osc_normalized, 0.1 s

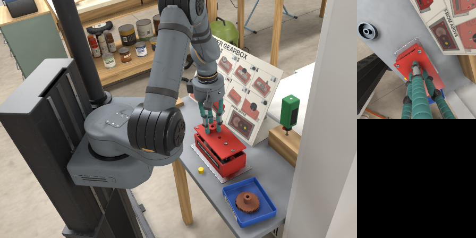R 282 265 977, 3 -3 -100, 69 73 0, 30. Base. Camera 392 -555 1722, -21 74 -64, 98 17 -11

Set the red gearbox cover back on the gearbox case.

[-0.006, 0.000, -0.032, 0.000, 0.000, 0.000, 1.00, 0.000, 0.000, 0.000]
